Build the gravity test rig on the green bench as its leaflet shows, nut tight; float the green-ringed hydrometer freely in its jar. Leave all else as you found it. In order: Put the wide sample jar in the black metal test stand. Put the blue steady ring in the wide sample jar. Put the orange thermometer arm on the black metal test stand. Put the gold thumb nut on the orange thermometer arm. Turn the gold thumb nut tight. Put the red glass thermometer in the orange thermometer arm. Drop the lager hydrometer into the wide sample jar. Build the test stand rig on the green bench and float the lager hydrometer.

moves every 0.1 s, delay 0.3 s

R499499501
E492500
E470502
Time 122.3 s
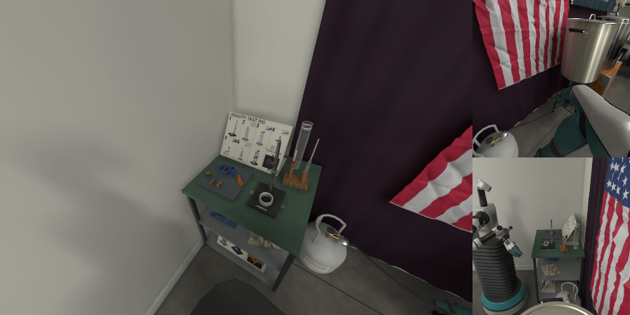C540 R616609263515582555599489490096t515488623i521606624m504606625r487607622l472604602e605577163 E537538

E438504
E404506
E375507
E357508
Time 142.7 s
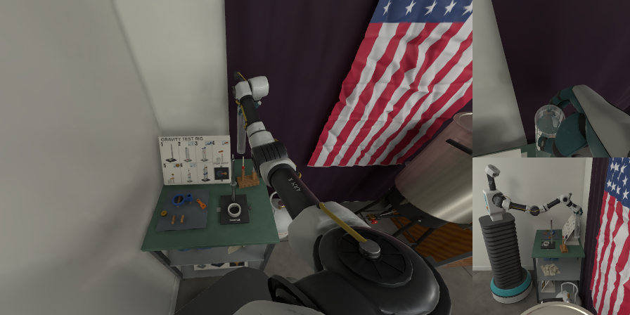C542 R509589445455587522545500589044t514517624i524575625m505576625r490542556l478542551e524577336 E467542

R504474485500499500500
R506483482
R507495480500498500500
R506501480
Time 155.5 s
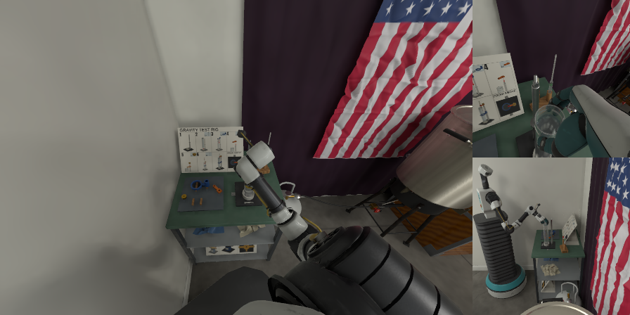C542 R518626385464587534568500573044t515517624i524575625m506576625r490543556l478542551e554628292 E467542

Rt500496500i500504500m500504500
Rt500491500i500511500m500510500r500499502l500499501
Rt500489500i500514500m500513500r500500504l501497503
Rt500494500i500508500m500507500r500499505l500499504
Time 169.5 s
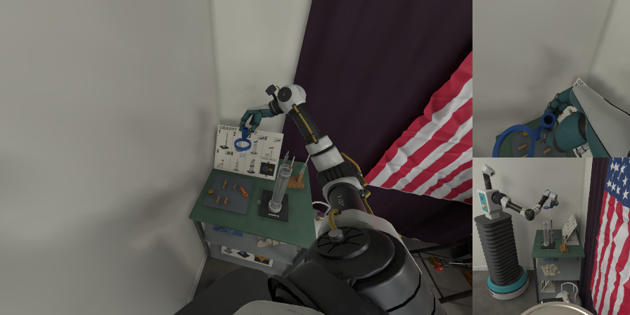C542 R511592394451582468445500584022t514529624i523565625m506565626r490542556l478542551e574589322 E467542

hold
B499498495
B495494481
B490488462
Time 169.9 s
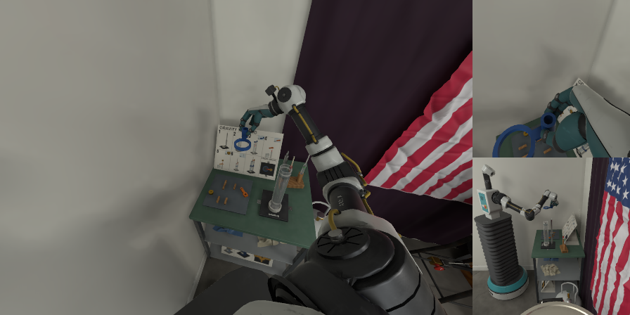C542 R511592394451582468445500584022t514529624i523565625m506565626r490542556l478542551e574589322 E467542

B487484449
B486482446
B487484452
B491489467
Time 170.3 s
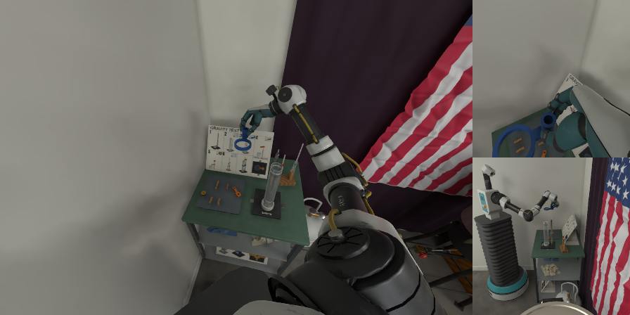C542 R512592394452582468445500584022t514529624i523565625m506565626r490542556l478542551e576589321 E467542

hold
hold
hold
hold
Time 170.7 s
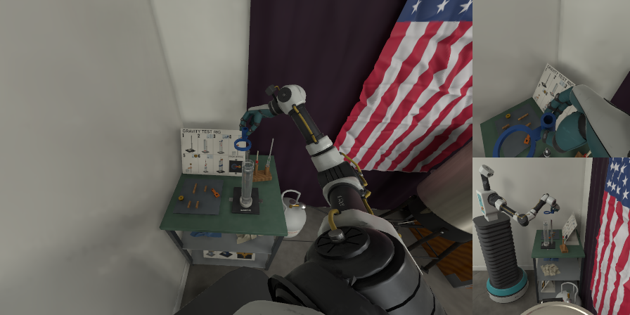C542 R509592394451581469446499584022t514529624i523565625m506565626r490542556l478542551e571589322 E467542

hold
hold
hold
hold
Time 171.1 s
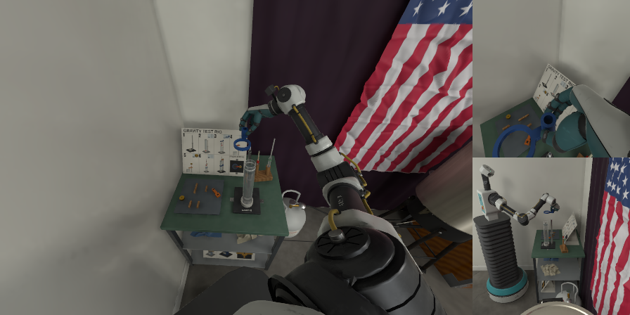C542 R511592394451582468445500584022t514529624i523565625m506565626r490542556l478542551e574589322 E467542

Rt502511497
hold
hold
R501499498500499500500
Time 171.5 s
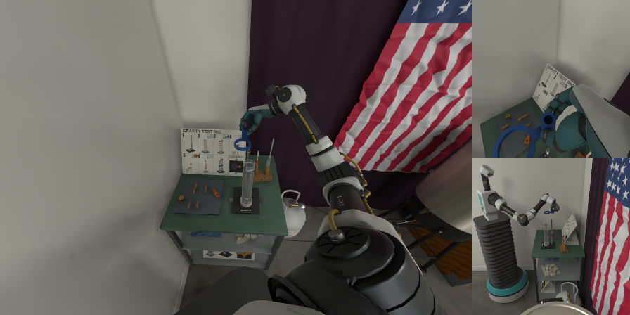C542 R511592394451582468445500584022t515529624i523565625m506565626r490542556l478542551e574589322 E467542

R503499497501497500500
R507501494501494500500
R511503490500490500500
R512507489500490500500
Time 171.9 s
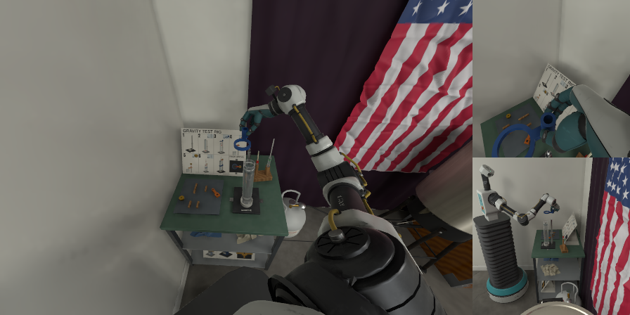C542 R511592394452582468444500583022t515529624i523565625m506565626r490542556l478542551e574589322 E467542

R509511491500493499500
R505513494500496499500
R502512497
R500507499
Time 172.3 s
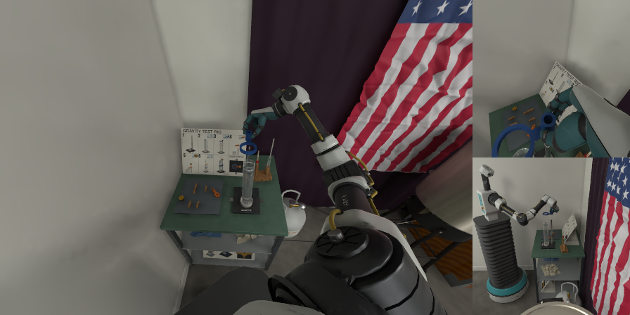C542 R516596390457582463434500575022t515529624i523565625m506565626r490542556l478542551e578587320 E467542

R499502499
hold
hold
hold
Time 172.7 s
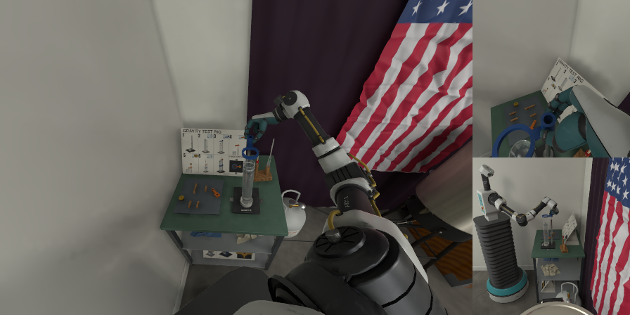C542 R516600390457582462433500574022t515529624i523565625m506565626r490542556l478542551e578588319 E467542

hold
hold
hold
hold
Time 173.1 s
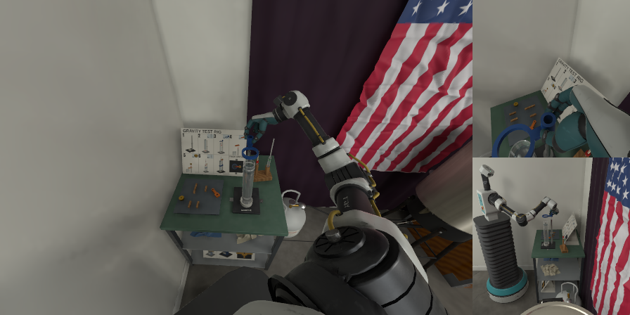C542 R516600390457582462433500574022t515529624i523565625m506565626r490542556l478542551e578588319 E467542

R499498497
R499498497501500501500
R499499497
R499500498t500511498
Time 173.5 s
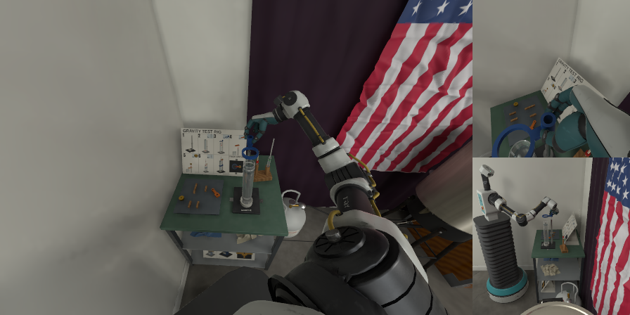C542 R516600390457582462433500574022t515529624i523565625m506565626r490542556l478542551e578588319 E467542

R499503498
R499506499
R500509498
R500511498
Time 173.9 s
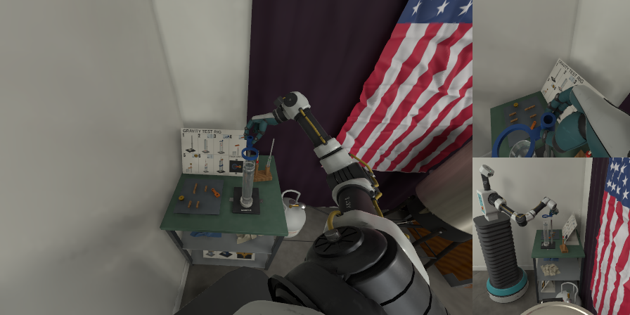C542 R516601390457582463433499574022t515529625i523565625m506565626r490542556l478542551e579588319 E467542

R500512498
R499512499500501500500
R499512499
R499513499
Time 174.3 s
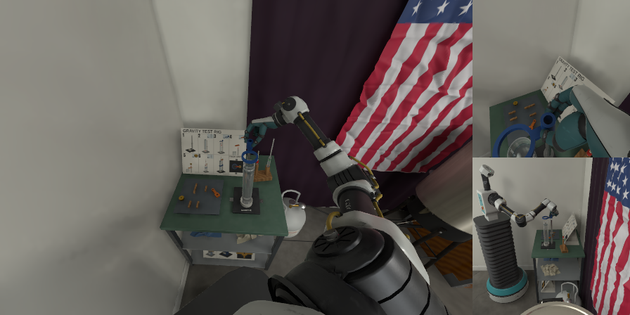C542 R516606389457582463433499574022t515529625i523565625m506565626r490542556l478542551e580589317 E467542

R499514499
R499516499
R500518498
R500521498
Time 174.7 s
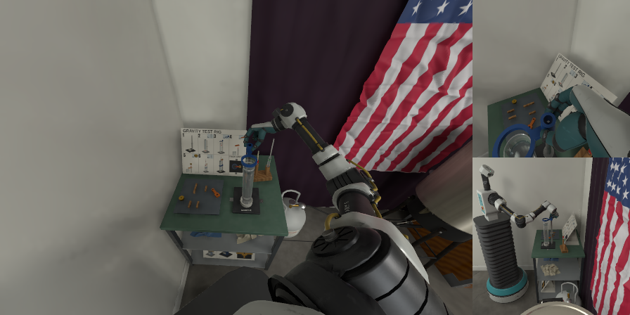C542 R516612390456582463434499575022t515529625i523565625m506565626r490542556l478542551e580592316 E467542

R499527498
R499535499
R499541499
R499542499
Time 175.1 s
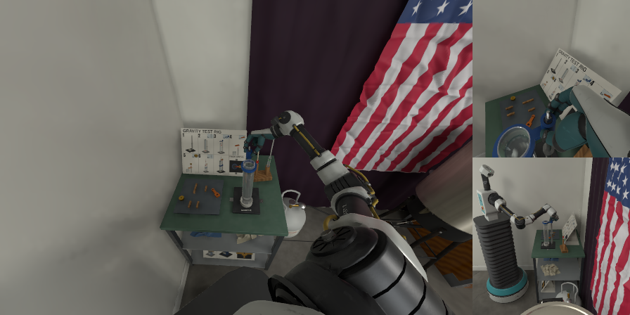C542 R516621390456582463434499575022t515529625i523565625m506565626r490542556l478542551e578595315 E467542

R500541498
R500537498
R499528499t501513496i499495499
R499519499t500512497
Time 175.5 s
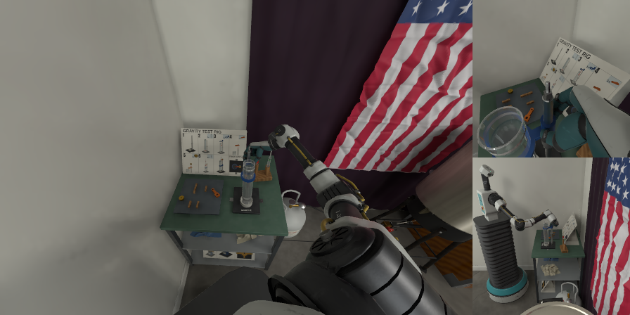C542 R516641389456582463434499575022t515529625i523565625m506565626r490542556l478542551e574603312 E467542

R499512499t500511497i500496499
R500508498
R500503498t501511497
hold
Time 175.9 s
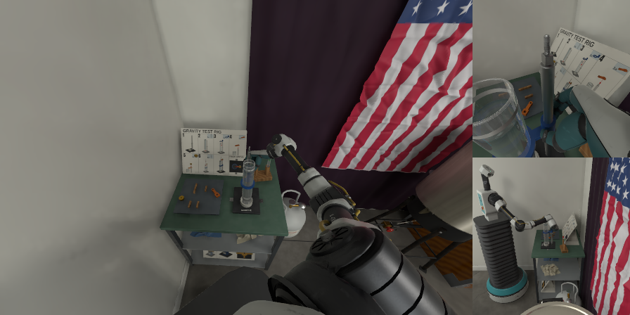C542 R516649390456582463434499575021t514529625i523565625m506565626r490542556l478542551e570607312 E467542

hold
Rt500508498i499497499m500495498
Rt500503500i500499500m500498500
Rt500499500i500501500m500501500
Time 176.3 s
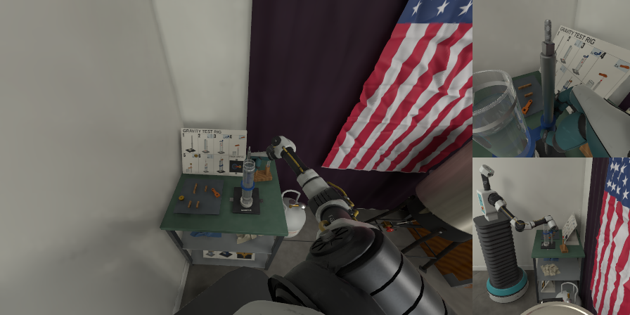C542 R516650389456582463434499575021t515529625i524565625m506565626r490542556l478542551e570607312 E467542

Rt500497500i500503500m500503500
Rt500495500i500505500m500505500
Rt500491500i500508500m500509500r500500503l501498503
Rt500494500i500505500m500505500r500499504l501497504
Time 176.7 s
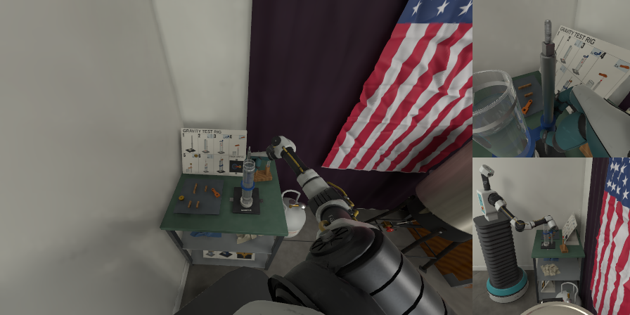C542 R516650389456582463434499575026t515527625i524567625m506568626r490542556l478542551e570607312 E467542

Rr500498507l500499503
Rr500500504l501498503
Rr500500504l501498503
Rr500500502l501498503
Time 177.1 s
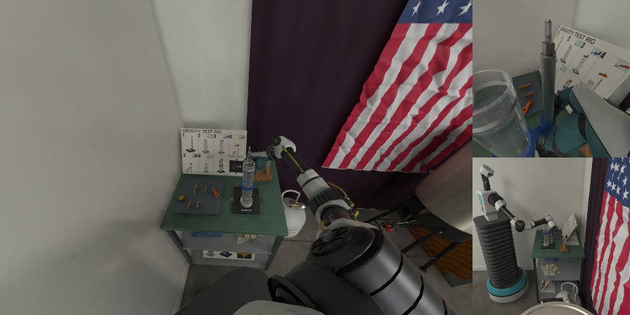C542 R516650389456582463434499575039t515520625i524573625m506574626r490541562l478540555e570607312 E467542

Rr500500502l500500502
Rr500500502
Rl500501501
Rr500499501l500500501
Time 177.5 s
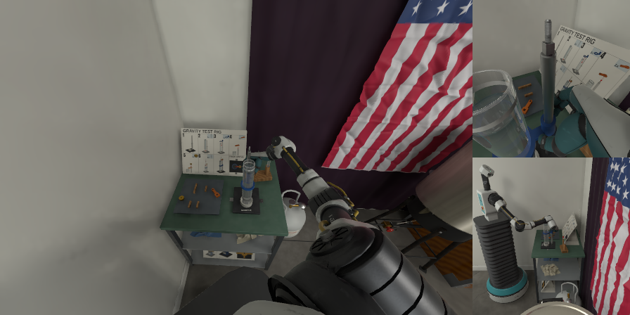C542 R516650389456582463434499575039t514520625i524573625m506574626r490541564l479538558e570607312 E467542

Rl500500501
R501496501
R505493504
R511488509
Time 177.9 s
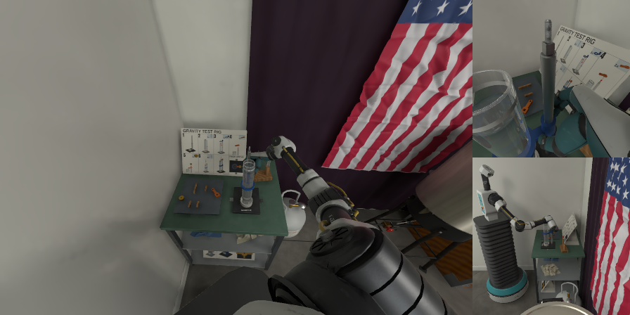C542 R516650389456582463434499575039t514520625i524573625m506574626r490540566l478539559e570607312 E467542

R518482515
R513477522499502497500
R499476526497506492500
R483480525496510487500
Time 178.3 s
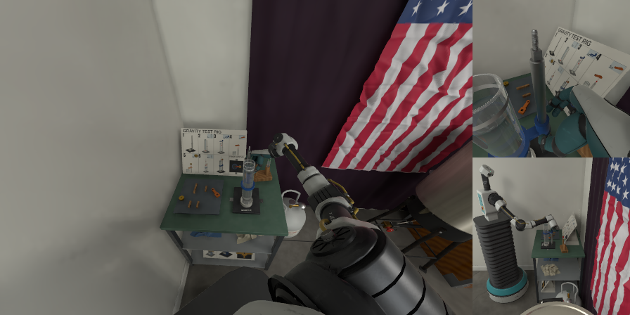C542 R521646394456582463434499575039t514520625i524573625m506574626r490540566l478539559e569604315 E467542

R474485520495512486500
R469489515495513486500
R468493510496513486500
R467496505496514487500
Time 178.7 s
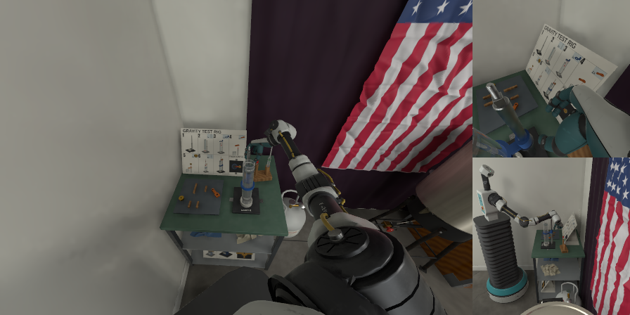C542 R516639405465586463446514583039t514520625i524573625m506574626r490540566l478539559e556601323 E467542

R467498500496515487500
R467500496497515488500
R466503492498515489500
R468508488499516490500
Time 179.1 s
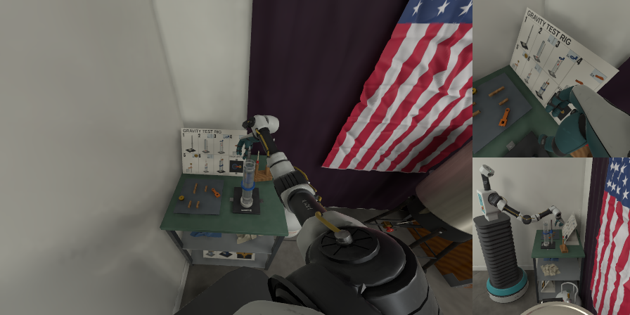C542 R503638407473589463468528590039t514520625i524573625m506574626r490540566l478539559e539603325 E467542

R470512484501517490500
R473517479502517491500
R476520475503517493500
R479524472505517494500
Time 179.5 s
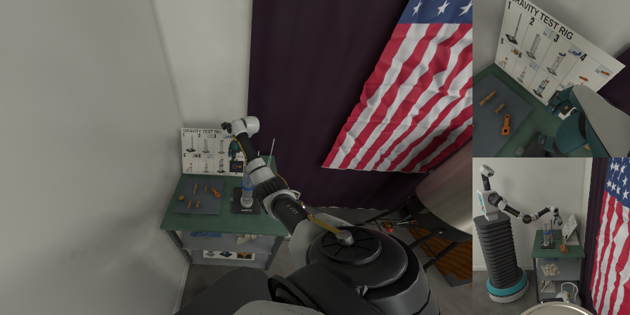C542 R491642403478592468494531595039t514520625i524573625m506574626r490540566l478539559e525608320 E467542

R482526469506517495500
R483529466506517496500
R485530464507517497500
R487528464507516498500
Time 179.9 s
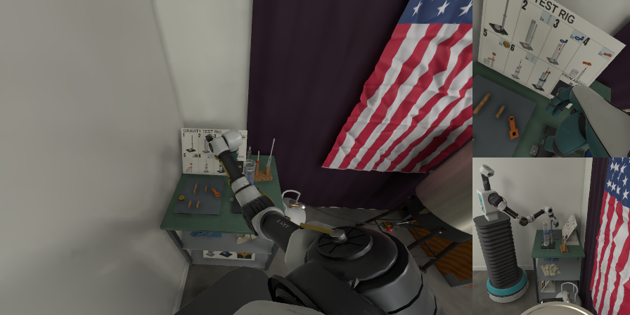C542 R484651394479595478516525595039t514520625i524573625m506574626r490540566l478539559e516619307 E467542

R489526465507515499500
R492521472506512499500
R495514480504508499500
R497507489502505499500
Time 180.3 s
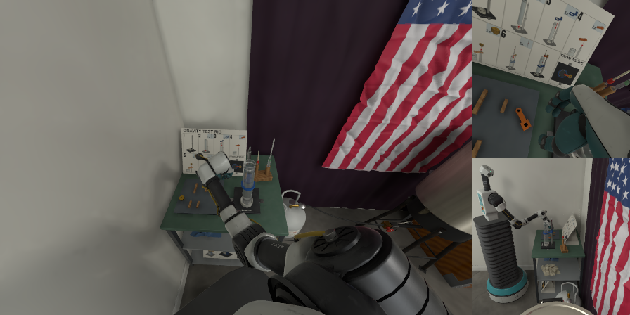C542 R478664380478597493539515591039t514520625i524573625m506574626r490540566l478539559e510628288 E467542

hold
hold
hold
hold
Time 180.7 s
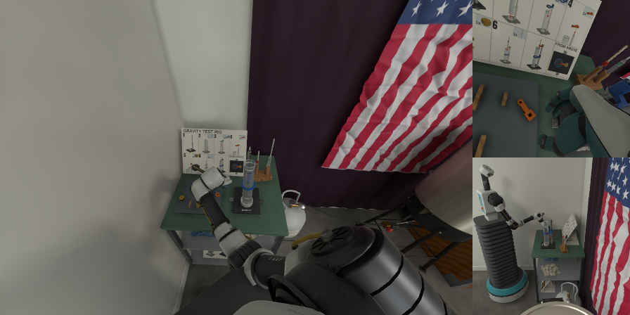C542 R477668375479598498547511588039t514520625i524573625m506574626r490540566l478539559e508630282 E467542

hold
B506504505
B517510512
B528516520
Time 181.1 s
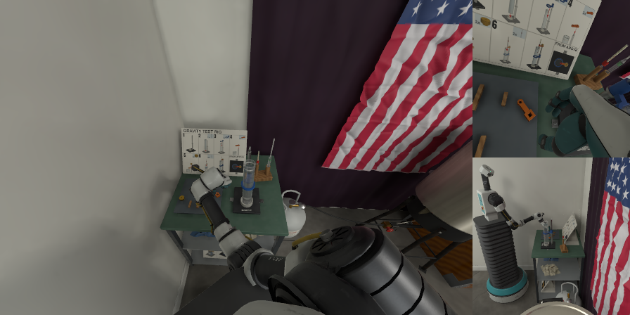C542 R477668375479598498547512588039t514520625i524573625m506574626r490540566l478539559e508630282 E467542

B534520525
R495501502 B536521526
B531519523
B523514517
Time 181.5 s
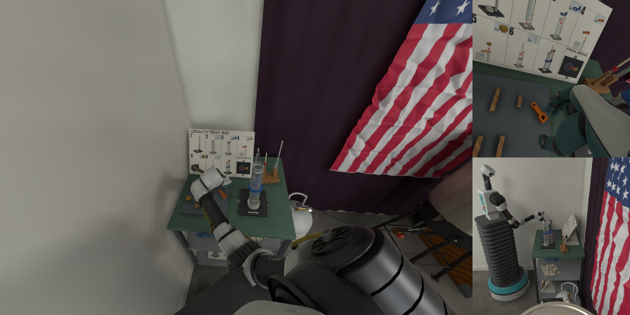C542 R475668376479598498547512588039t514520625i524573625m506574626r490540566l478539559e506630283 E467542

B511507508
hold
hold
hold
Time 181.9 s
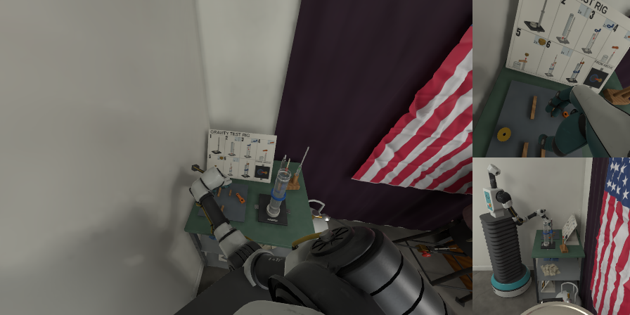C542 R479668374480598498547511588039t515520625i524573625m506574626r490540566l478539559e511630280 E467542

hold
hold
hold
hold
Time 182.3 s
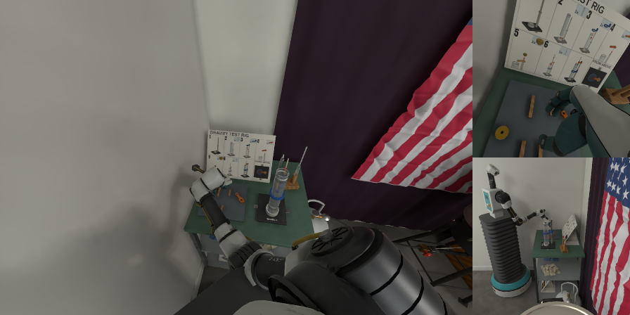C542 R476668376479598498547512588039t514520625i524573625m506574626r490540566l478539559e507630282 E467542

hold
hold
R504500502499502500500t501504499i500499500m500498499
R509503506498504499500t501509499i499497500m500496499r500500499l501501499
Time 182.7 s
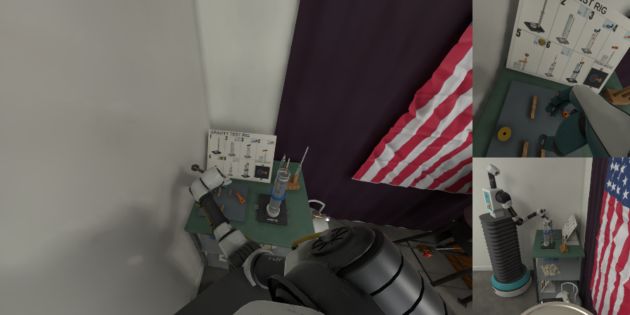C542 R477668375479598498547512588039t515520625i524573625m506574626r490540566l478539559e509630282 E467542

R519507510497508497500t501504499i500499499m500498499r501500500l501500500
R526511512496511495500t500507499i500496499m500497499r500500499l501500499
R531513511497515493500t499500500i500499500m500499500r500500501l500500501
R530515507499516492500t500505499i500497500m500497500r500500499l500500499
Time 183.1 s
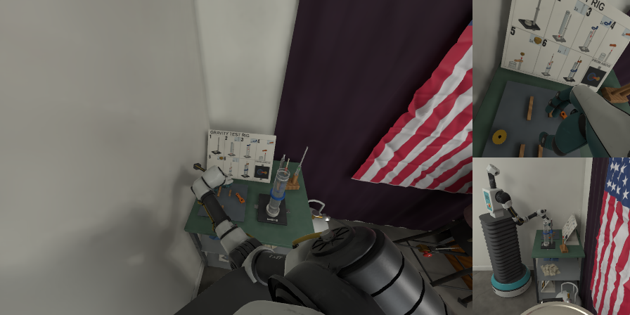C542 R481670378481598497552513585030t515526624i523571625m506571625r490540566l479539559e510629285 E467542

R529516503501517492500t500497501i500500501m500500501r500500501l500500501
R528515501501517492500
R526513500501516493500t500496501
R523512500502514493500
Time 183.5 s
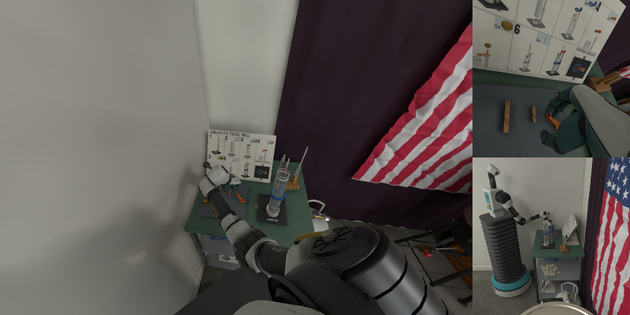C542 R495678381491600498573508568027t515527624i524569625m506569625r490540566l479539559e513628290 E467542

R517509499502510495500
R510505499501507497500
R504501499
R501499499500501499500
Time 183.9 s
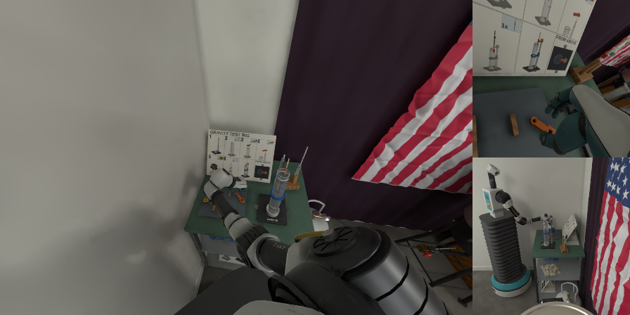C542 R503682382499600501583501556030t515525624i524570626m506570625r490540566l479539560e514627293 E467542

R500498498
hold
hold
R499504499t500504499i500497499m500498499r500500499
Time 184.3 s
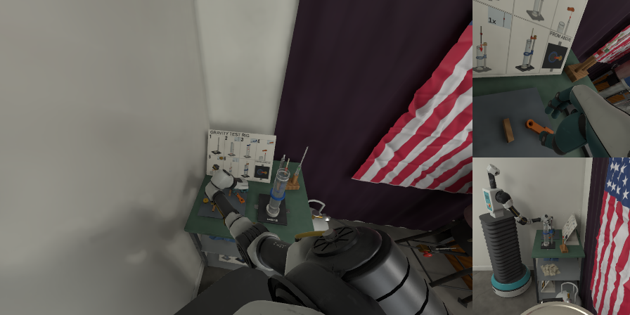C542 R505683382500600501585499553030t515525624i524570626m506570625r490540566l479539560e514627294 E467542

R499510499t500508498i500495499m500496499r500500498l500501498
R499518499t500503500i500498500m500499500r500500499l500501500
R499523499500500500500t500506499i500498500m500498500r500500499l500500499
R499521498t500496501i500501500m500500501r500500501l500500501
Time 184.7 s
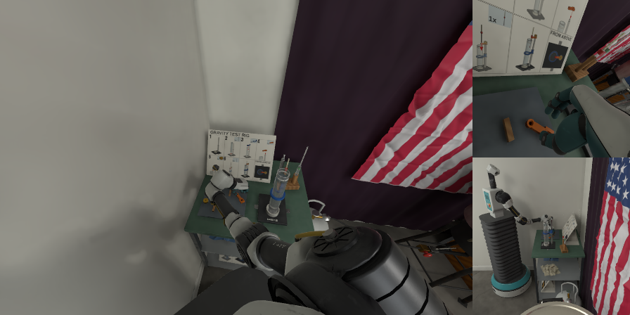C542 R504685382500600501585500553025t515528624i524567625m506568625r490540566l479539559e513627294 E467542

R499514499i500501500
hold
R500500499
hold
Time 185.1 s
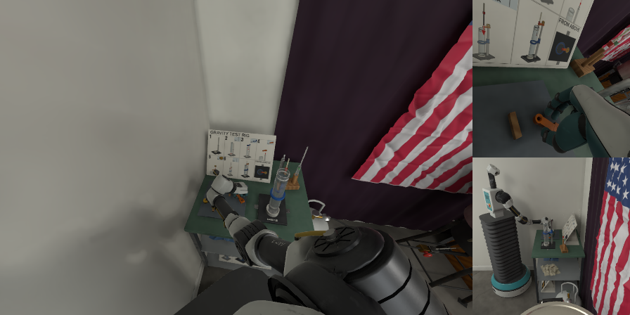C542 R504694382500600500585500553024t515528624i524567625m506567625r490540566l478539559e512625296 E467542

hold
Rt500505500i500496500m500494500
hold
Ri500496500m500494500
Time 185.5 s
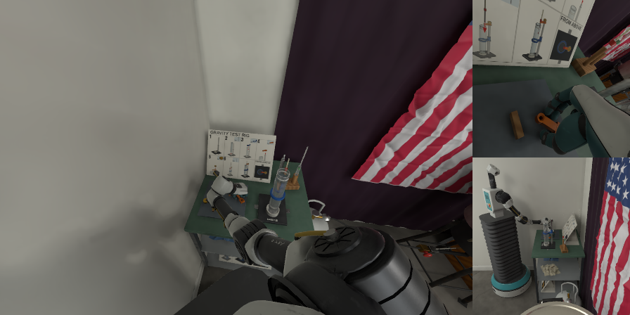C542 R504694382500600500585500553026t515526624i524567625m506567626r490540566l478540559e512625296 E467542

Rt500504500i500495500m500494500
Rt500504500m500494500
Rt500504500i500495500m500494499
Rt500499500i500495500m500500499
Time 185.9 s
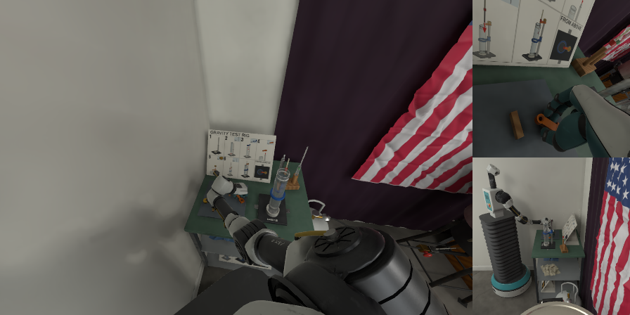C542 R504694382500600500585500553015t515531624i524562625m506560626r490540566l478540559e512625296 E467542

Ri500497500
Rt500509498i499498499m500495498r500500499
Rt501518495i499495498m500491497r500500497l501500498
Rt502523492i498493497m500489496
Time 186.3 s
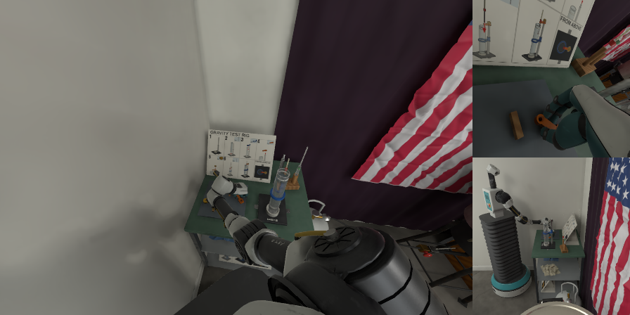C542 R504694382500600500585500553012t515531625i524558626m506558625r490540566l478540559e512625296 E467542

Ri498492496m499489495r500500497l501500497
R500499499i498491497m499488495r500500497
Rr500500497l501500498
Rr500500497l500500498
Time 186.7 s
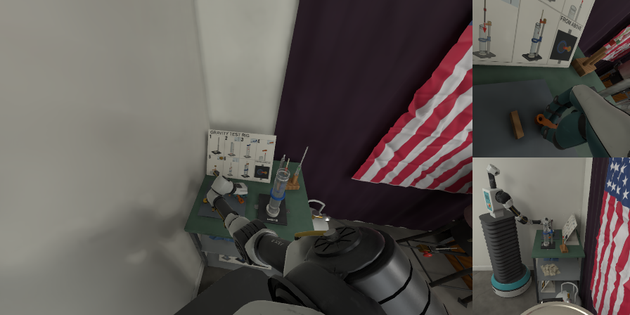C542 R504694382500600500585500553009t515534624i523558625m506557626r490540563l479540557e512625296 E467542

hold
R500496499r500501497l500500498
R500489499
R500478500500498500500l500501498
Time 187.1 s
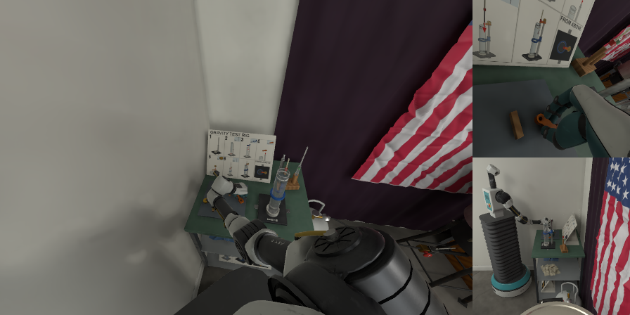C542 R504694382500600500585500553009t516534624i523558625m507557626r490540560l479540555e512625296 E467542

R501467502500494500500i499491496m498488494r499501498l500501498
R502464503500488500500
R503467503500483500500
R503471504499481501500m500488494r500502499l500501499
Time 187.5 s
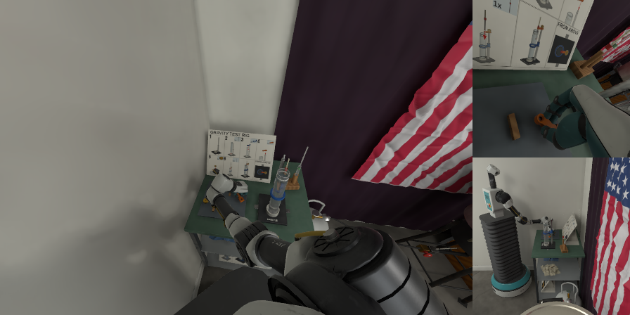C542 R504687382500600500583500556009t516534624i523558625m507557626r490541557l479540552e514627294 E467542

R503473504500480500500
R503474504500480500500
R503474503500480500500
R503473503500480500500
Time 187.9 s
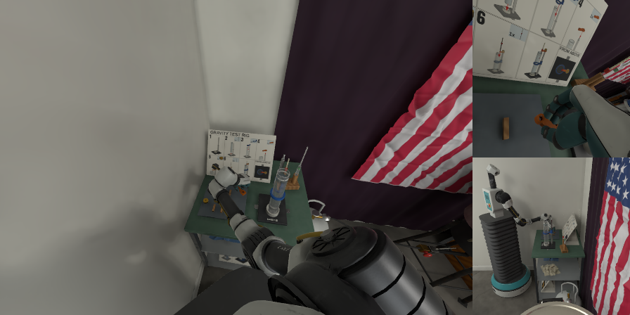C542 R506675384500600500566501575009t516534624i524558625m506557626r490543556l478541551e520630291 E467542

R503473502500480500500
R503473502500480501500
R503473502500480501500
R503473501501480500500
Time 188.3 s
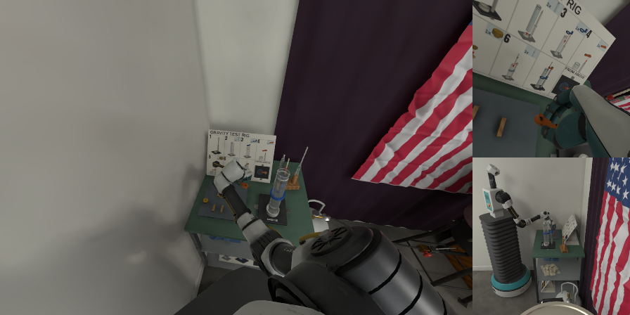C542 R507665386500600499542501591009t516534624i524558625m506557626r490543556l478542551e527631290 E467542

R502473501501480500500
R501473500500480500500
R501473500500480500500
R502474499500480500500
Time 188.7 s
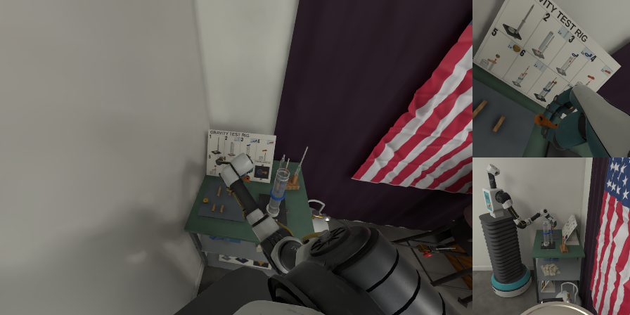C542 R508653387499600500511500599009t516534624i524558625m506557626r490543556l478542551e535631292 E467542

R502473499500480501500
R501473499500479501500
R501473499500480500500
R501473498500480500500t501520493i498492497m499487493
